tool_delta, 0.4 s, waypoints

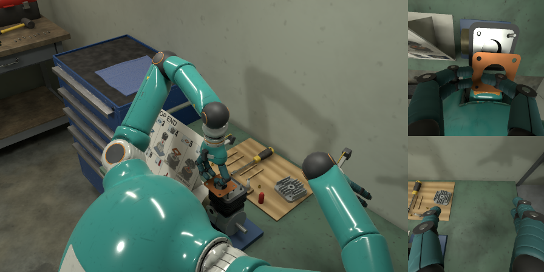R 368 711 728, 49 72 50, 71 0 -70, 126, tips 0 -75 146, 12 74 147, -12 74 147. L 29 782 825, -1 100 0, 66 1 -75, 12, tips 0 17 129, 12 -12 131, -12 -12 131. Base. Camera 1017, 0 60 80, 100 0 0

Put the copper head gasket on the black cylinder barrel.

R500500500500500500500t500500500i500500500m500500500 L516500502498501500488t500496498i500502498m500503499 B500500500
